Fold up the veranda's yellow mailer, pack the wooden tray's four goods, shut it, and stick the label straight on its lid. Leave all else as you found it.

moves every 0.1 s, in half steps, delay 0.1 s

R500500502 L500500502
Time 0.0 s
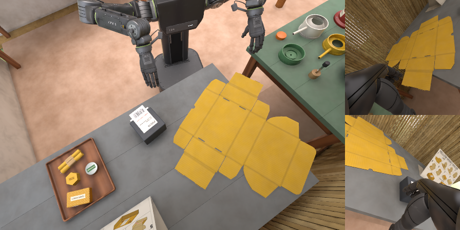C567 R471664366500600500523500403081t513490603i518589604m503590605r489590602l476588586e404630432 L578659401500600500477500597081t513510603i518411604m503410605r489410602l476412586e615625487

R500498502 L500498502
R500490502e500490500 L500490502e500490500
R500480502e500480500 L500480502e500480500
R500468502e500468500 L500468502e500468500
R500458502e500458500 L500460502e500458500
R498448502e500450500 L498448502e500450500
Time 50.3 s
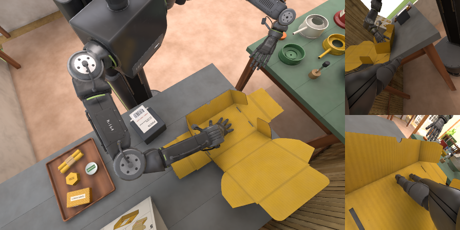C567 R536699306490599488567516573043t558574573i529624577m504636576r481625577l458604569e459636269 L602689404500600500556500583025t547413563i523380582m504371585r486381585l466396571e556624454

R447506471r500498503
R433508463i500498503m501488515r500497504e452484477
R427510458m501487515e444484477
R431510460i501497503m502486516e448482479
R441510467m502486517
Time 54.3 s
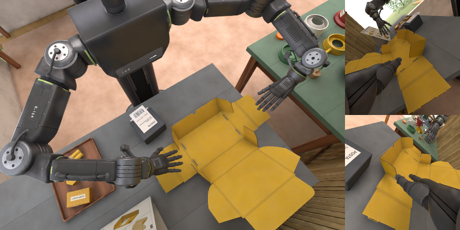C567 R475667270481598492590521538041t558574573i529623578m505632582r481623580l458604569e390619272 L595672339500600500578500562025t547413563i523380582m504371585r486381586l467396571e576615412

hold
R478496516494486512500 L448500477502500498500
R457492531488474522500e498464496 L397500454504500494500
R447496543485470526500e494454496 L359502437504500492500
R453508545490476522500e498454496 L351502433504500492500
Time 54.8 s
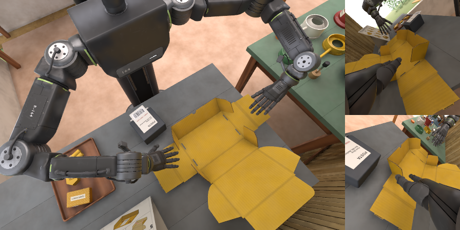C567 R471667273475596486585529545041t558574573i529623578m505632582r481623580l458604569e390617271 L585672334502600502578497562025t547413563i523380582m504371585r486381585l467396571e576615413

R471544541494484514500e506474496 L355504435506500492500
R489574532e512498496 L365508437506498492500
R498566520 L379524439508496490500
L391544444508496488500
R500512506 L409572452510496486500
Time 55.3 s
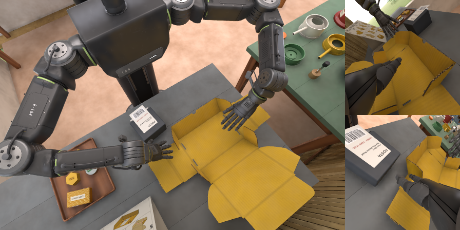C567 R467677279468593479577538551041t558574573i529623578m505632582r481623580l458604569e391613271 L556675320509599508576488563025t547413563i523380582m504371585r486381585l467396571e577617404

L425596460508496488500
L451606475506496492500e487540442
L474602487e487538460
L490580498e490528480
R498500502 L498556502
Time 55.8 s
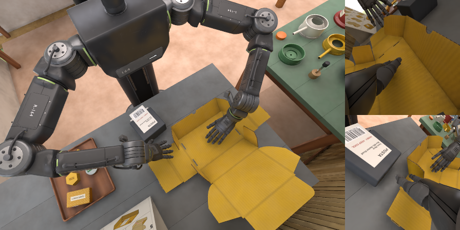C567 R467677280469593479578538551041t558574573i529623578m505632582r481623580l458604569e392613271 L544694313515598515574479564025t547413563i523380582m504371585r486381585l467396571e575625389

L500536502r500501500
R502500502 L500530504m499501502r499498498
R516502508 L500526502r499499498
R532502519 Lm499503504
R543502527 L500518502m500506508r499502502
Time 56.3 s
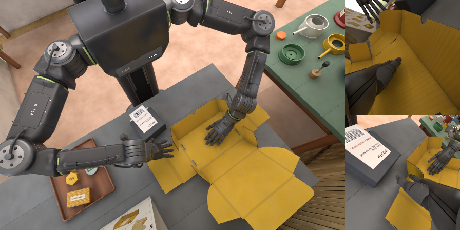C567 R468677281469593479577538551041t558574573i529623578m505632582r481623580l458604569e392613270 L544699313513599510574484565029t547413563i523378579m504365578r485377580l467396571e575627389

R547500531 Lm499507509r499503503
R549500531 Li500503503r499503503
R545500529 Li500503504m499508510r499501500
R532500521 Li500503504r499504502
R510500506 Lm499509511r499502499
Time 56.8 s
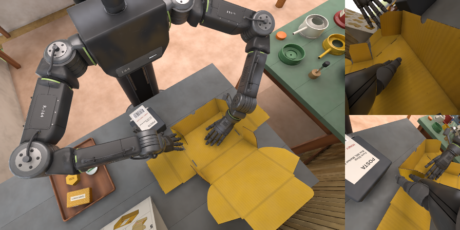C567 R478677288468593479577538551041t558574573i529623578m505632583r481623580l458604569e403615269 L544699313512599509574485565029t547413563i523378580m504366579r485377581l467396571e575628390

R466502479m500501499 Li500504504r499502500
R433502455 Lm499510512r499503501
R441500435 Lm499511513r499502501
R478500421e474490503 Lm499512514
R520500400e524490495 Li500504504m500513515r500501501
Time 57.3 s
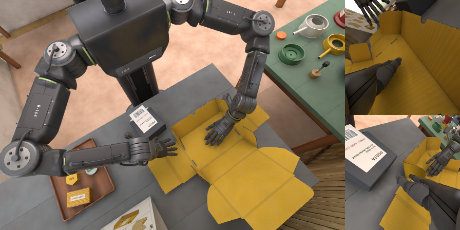C567 R471677280469593479578537551041t558574573i529623578m505632582r481623580l458604569e396615270 L544699313512599509574485565028t547413563i522379580m503366579r484379580l467396571e575628389

R547500381 Li500504505m500514515r500500502
R563500373 Lm500515516
R569498379
R566500407 Lm500516517r500501502
R561500439 Lm500517517r501501502
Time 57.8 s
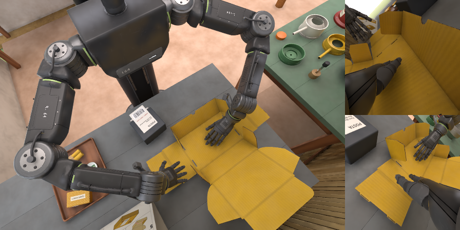C567 R481677256468593480578537551041t558574573i529623578m505632582r481623580l458604569e407615268 L544699313512599509574485565027t547413563i522379581m504367580r485379581l467396571e575628390

R561500477 Lm500518518r501502503
R562500505e560498505
R565502531e554496507 Lm499519518
R563502545e552496507 Lm499520519
R545502539 Lm499521519
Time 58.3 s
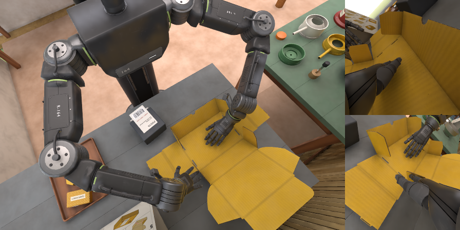C567 R495677254468593480578538551041t558574573i529623578m505632582r481623580l458604569e421615269 L544699313511599509574486565027t547413563i523380582m504368582r485379582l467396571e575628390

R518498518
R476490487 Li499503503m499522520
R445478467502502498500 Li499503502m499523520
R448466477514512494500
R470460501528522491500 Lm499524521
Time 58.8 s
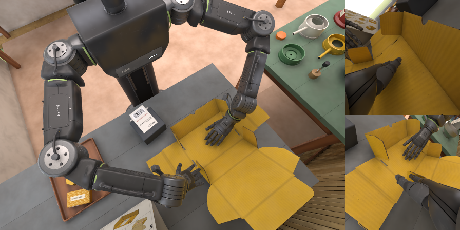C567 R493674254469593480578537550041t558574573i529623578m505632582r481623580l458604569e422615269 L544698313511599508574486565026t547413563i522381582m504369582r485380583l467396571e575628389

R491464524542534485500 Li500503503m499524521
R501470536548540481500 Li500503503m499525521r501500501
R509482542552544479500
R515492546554544479500 Lr501499500
R529502551556546479500 Li500502503m499526521
